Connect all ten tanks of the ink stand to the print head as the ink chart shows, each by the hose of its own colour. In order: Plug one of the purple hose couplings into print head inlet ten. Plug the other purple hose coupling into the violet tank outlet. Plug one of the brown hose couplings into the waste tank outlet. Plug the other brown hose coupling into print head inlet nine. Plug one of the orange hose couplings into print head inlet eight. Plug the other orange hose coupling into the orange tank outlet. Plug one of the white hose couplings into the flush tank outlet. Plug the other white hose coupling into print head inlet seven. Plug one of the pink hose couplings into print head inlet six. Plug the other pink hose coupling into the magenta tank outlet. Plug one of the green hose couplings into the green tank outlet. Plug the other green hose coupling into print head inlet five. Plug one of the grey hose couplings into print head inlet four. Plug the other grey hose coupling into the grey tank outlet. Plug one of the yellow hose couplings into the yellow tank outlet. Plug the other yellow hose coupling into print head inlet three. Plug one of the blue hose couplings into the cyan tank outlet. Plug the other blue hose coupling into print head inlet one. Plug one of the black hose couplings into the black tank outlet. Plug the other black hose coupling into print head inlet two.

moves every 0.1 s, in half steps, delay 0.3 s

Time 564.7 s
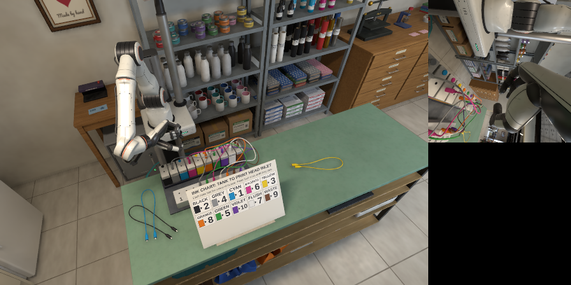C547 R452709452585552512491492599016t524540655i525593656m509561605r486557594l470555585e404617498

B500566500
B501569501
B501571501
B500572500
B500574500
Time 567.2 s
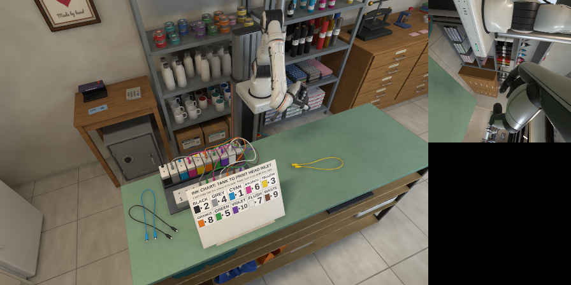C547 R615709514585552512490492599016t524540655i525593656m509561605r486557594l470555585e566617560

B501513500
B501508500
hold
hold
hold
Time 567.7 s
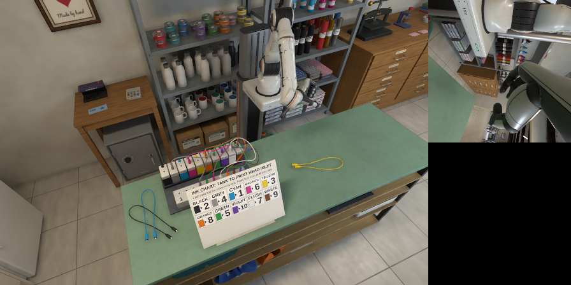C547 R626709519585552512490492599016t524540655i525593656m509561605r486557594l470555585e577617564

hold
hold
R496508481499500502500
R491518457497498505500
R489526434492492516500
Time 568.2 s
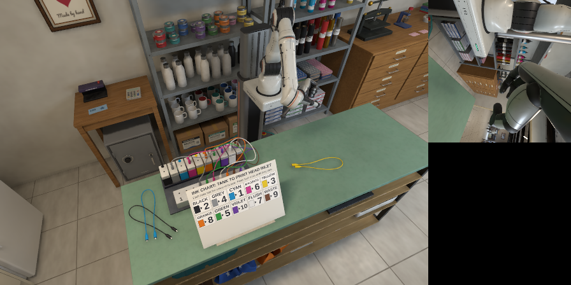C547 R626709519585552512490492599016t524540655i525593656m509561605r486557594l470555585e577617564

R489528423486488529500
R491528419482484541500
R494526423479482546500
R497524430475482548500
R498522435475482548500
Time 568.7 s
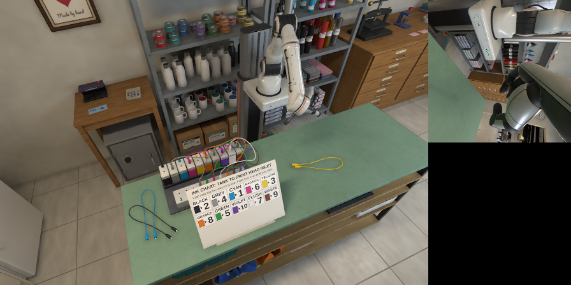C547 R623716504575565514484497599016t524540655i525593656m509561605r486557594l470555585e579622555

R499522438475482548500
R498524440476480546500
R498526442476480546500
R500530443475482548500
R500538443475480548500
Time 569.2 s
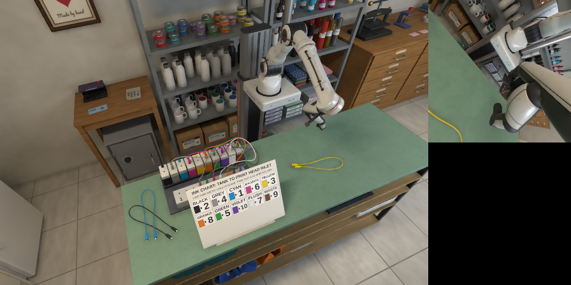C547 R621725485538592510465505593016t524540655i525593656m509561605r486557594l470555585e589628546

R501550449475480548500
R504570467476480546500
R507588485475480544500
R507598497482486533500
R503592502488492519500
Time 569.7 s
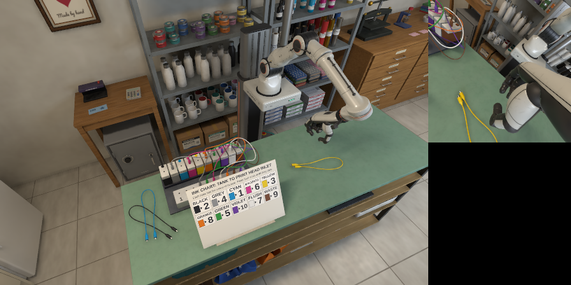C547 R618737469495600493446503584016t524540655i525593656m509561605r486557594l470555585e602638539

R499578502
R499558502
R499530502
R498508503
hold
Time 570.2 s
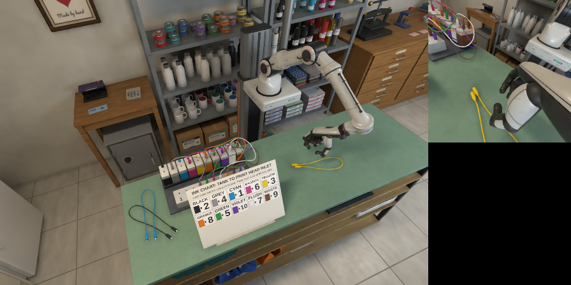C547 R618761467475595481438499578016t524540655i525593656m509561605r486557594l470555585e614649535

R499498502
R497502501
R487516494
R475534487
R472546485
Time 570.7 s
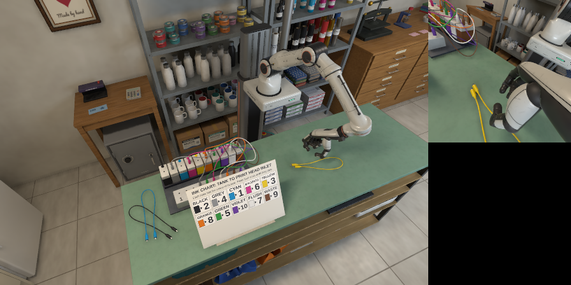C547 R618763468476595481438500578016t524540655i525593656m509561605r486557594l470555585e614650534

R473550486
R484546492
R489540498
R494530501
R497520501
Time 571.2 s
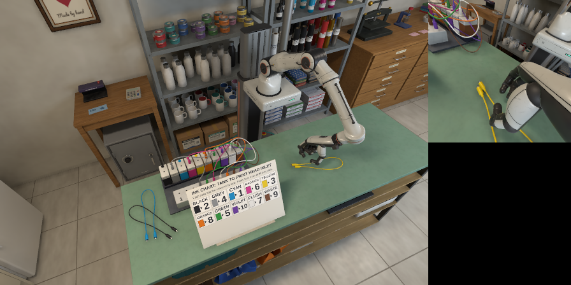C547 R613774464476595481438499578016t524540655i525593656m509561605r486557594l470555585e613656530

R493508507
R487500513
R478500520
R474500526
R471500531t500499500
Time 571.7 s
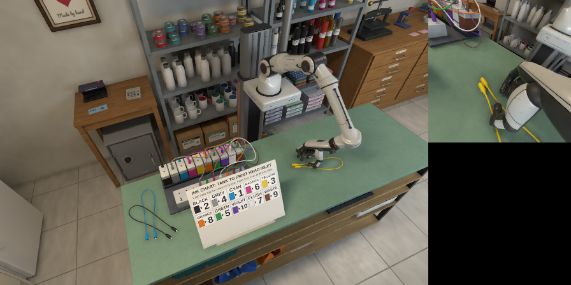C547 R611780465476595481438500578016t524540654i525593656m509561605r486557594l470555585e614659528

R469500535i499501500
R468500537500500500500i499501501
R467500538i499502501
R468500539
R471500539
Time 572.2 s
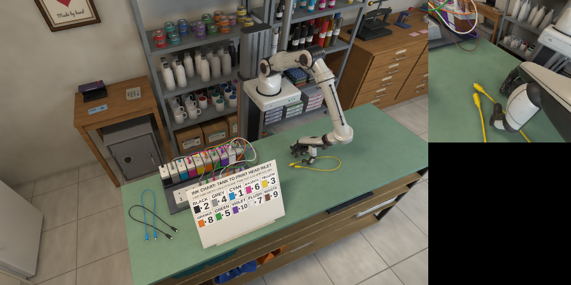C547 R604780472476595480438500578017t524539654i524593656m509561605r486557594l470555585e611652531

R477500537t500501501
R483498532i499502502
R492490516
R502478501i499502501
R510460492499506502500
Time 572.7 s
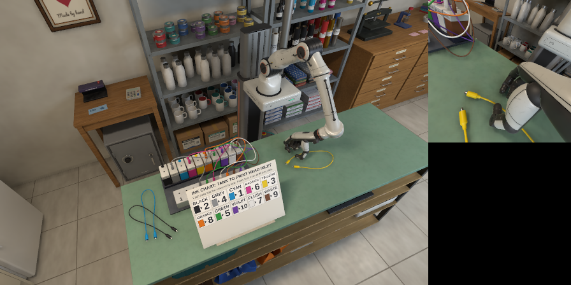C547 R597780482476595480437501578017t524539655i524593656m509561605r486557594l470555585e607645535

R515446488498512503500i500499499
R521444482497518505500t500500499
R525452478496522507500
R524466480497522508500
R519480484499518506500
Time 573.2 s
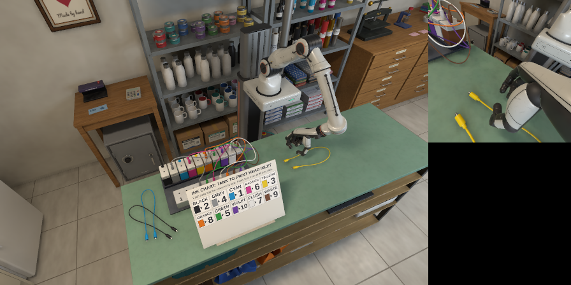C547 R599771481474595481442501582017t524540655i524595657m509561605r486557594l470555585e606641538

R511492490498510503500
R502498497497504501500
hold
hold
R468512492500504500500t500502501i500497500
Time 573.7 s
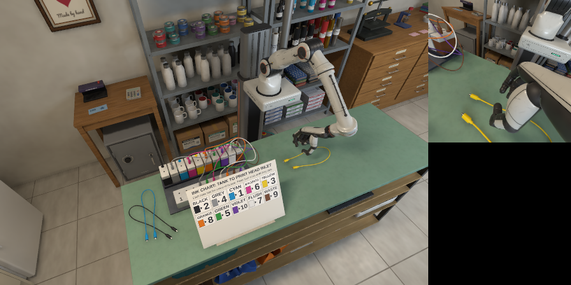C547 R604764477467593483455500589017t524540654i524594657m509561605r486557594l470555585e608645535

R437528480500508500500t500504501i501495500
R422542475500508500500t500504500
R429542477500508500500t500501499i500497499r500500499
R450540485500506500500t501506497i501493497m500500496r500501496l500501497
R470534491t500498500i500499500m499500500r500501500l500501500
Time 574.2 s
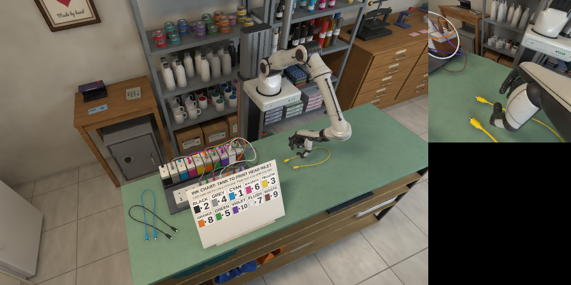C547 R595769474466593485459500591013t524542655i525591657m509561605r486557594l470555585e605647532

R488524497t500502499i501496499m500500499r500500499l500500499
R496514502t499498501i499503501m500501503r500499502l501500502
R496506510t500500501
R495502516
hold
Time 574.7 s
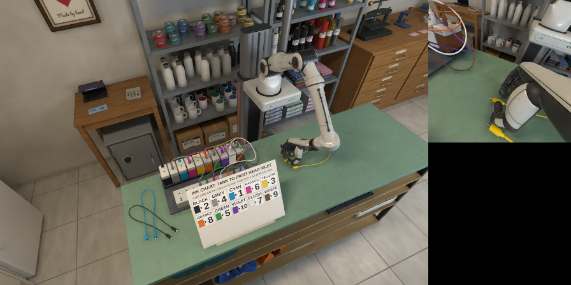C547 R586778471465593486462500593008t525545654i525586656m509561604r486558592l469556584e601653526

hold
R500498496
R501500494
R501502494
R502504497
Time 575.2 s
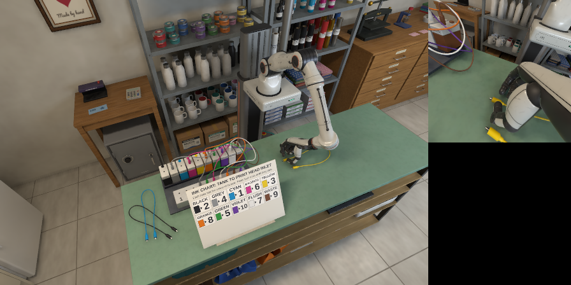C547 R585779472465593486462500592010t524544655i525589656m509562606r486557593l470556585e601652527

R501502498
hold
hold
hold
R499500502t500506500i501496500
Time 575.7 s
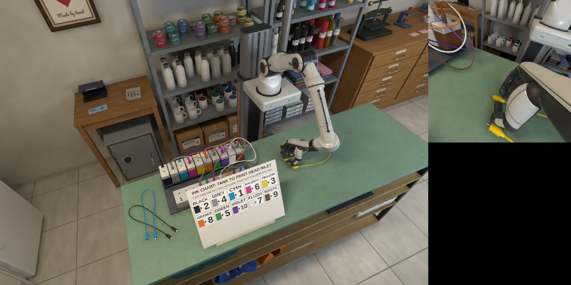C547 R586780471465593486462500592010t524544655i525589656m509562606r486557594l470556585e601654526

hold
R499500502i501495500
R499500502t500503500i500495500
hold
Rt500502500i500495500
Rt500498500i500499500
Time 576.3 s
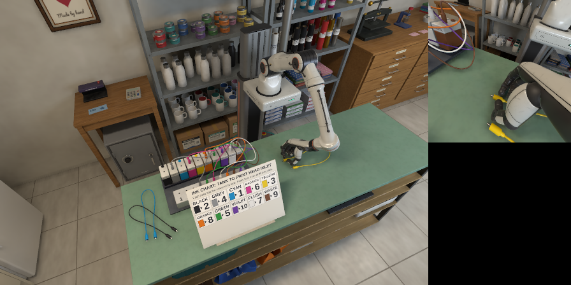C547 R586780471465593486462500592002t525550655i526585656m509562606r486557594l470556585e601654526

Rt501507496i502492496m500500498r500501498l500500498
Rt502516491i503485491m500499495r500500496l500500496
Rt503523487i504479487r500500496l501500496
Rt503521489i504481488m500500495r500500496l501501496
Rt503522489i504480488m500500495r500500496l501501496
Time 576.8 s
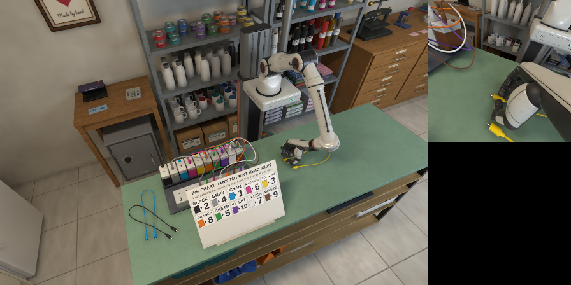C547 R586780471465593486462500592000t525551654i526580656m509562605r486557592l470556584e601654526

Rr500501496
R499496502m500500496r500501496l500501497
R501486503m500500496r500501496l500501497
R502472504
R506456506i504479487m500500496r499501496l500501497
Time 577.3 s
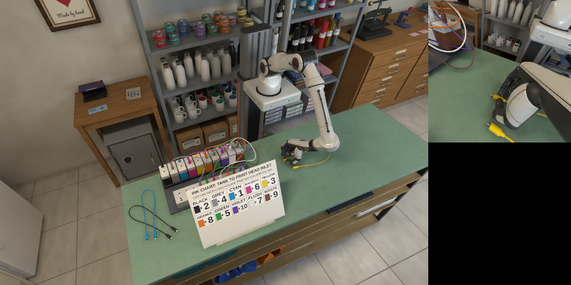C547 R586780471465593486462500592000t524553654i526580656m509562597r486557586l470557578e601654526

R507446507
R512434507500502500500m500501497r499502498l500501498
R515424510
R524412515m500502498r500502499
R531406522
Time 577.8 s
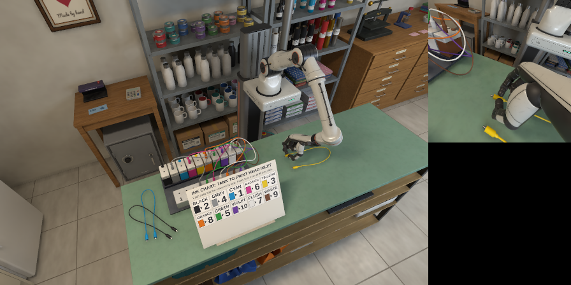C547 R588770472466593486462500592000t525553654i527580656m509562591r486558581l469559573e601649529

R537402523503502492500
R541402525504504482500
R543404529508506472500
R546408531510506469500
R549410531512506465500
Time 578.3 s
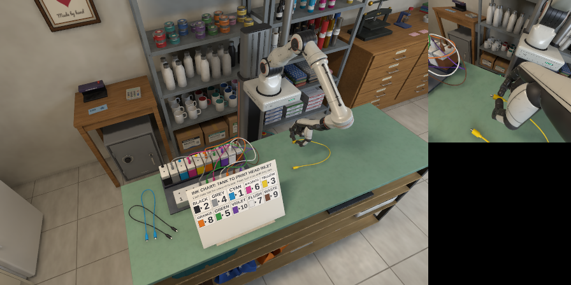C547 R596745476470595486463502593000t525553654i527580656m509564589r486560580l469559573e600636540

R553414533512508462500
R554418534512508458500
R557422538511508455500
R562430541512508454500
R568436542513508452500
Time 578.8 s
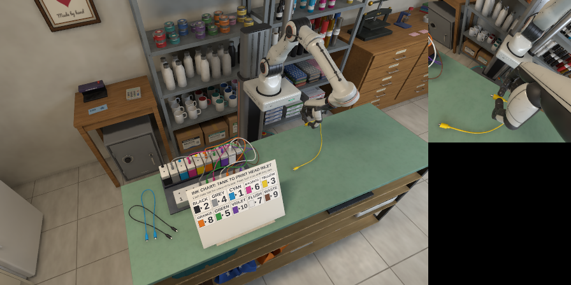C547 R611721485501600495469505595000t525553654i527580656m509564589r486560580l469559573e594626551

R571446544513508452500
R576452548513508452500
R580462550512506454500
R583472552512506454500
R585480553512506454500
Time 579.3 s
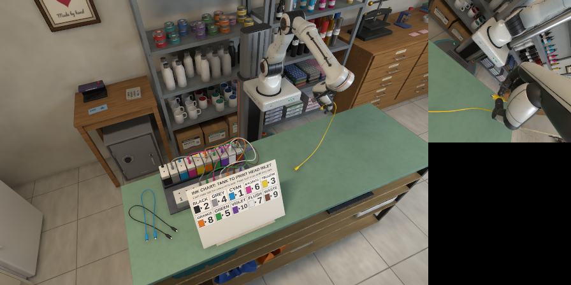C547 R632703497542591504479506598000t525553654i527580656m509564589r486560580l469559573e589620560

R585486553510506457500
R582488551509506463500
R579490547508506468500
R571492542507504474500
R558494536505504480500
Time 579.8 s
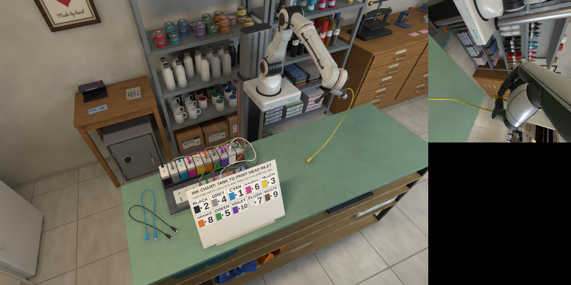C547 R657696510573567509486503599000t525553654i527580656m509564589r486560580l469559573e587617566

R546494531503502483500
R536494525503502488500
R520496513
hold
R497498501499500497500
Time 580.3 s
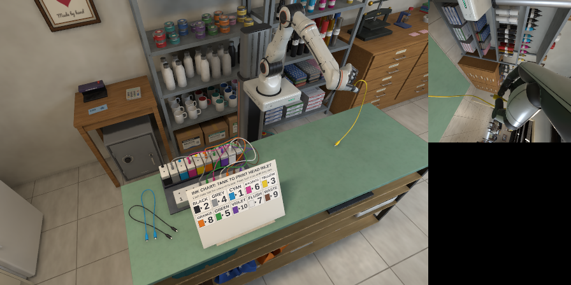C547 R674694520585552509489500599000t525553654i527580656m509564589r486560580l469559573e589615570

hold
Rt504522488r499501499
hold
B500497500
B500491500
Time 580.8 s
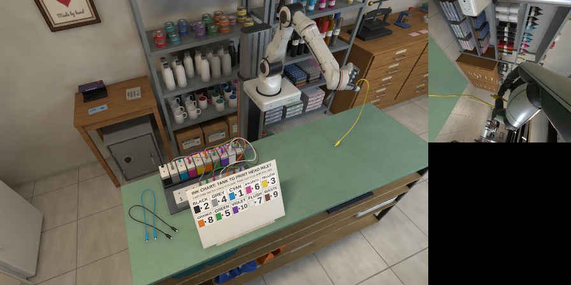C547 R676693521586550509490500600000t525553654i527580656m509564589r486560580l469559573e589615571

B500484500
B500478500
B500472500
B500466500
B500459500
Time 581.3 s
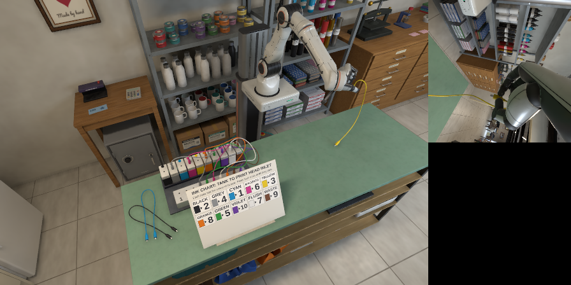C547 R671693519586550509490500600000t525553654i527580656m509564589r485561580l469559573e586615569

B500454500
B499449500
B499446500
B500441500
B500437500
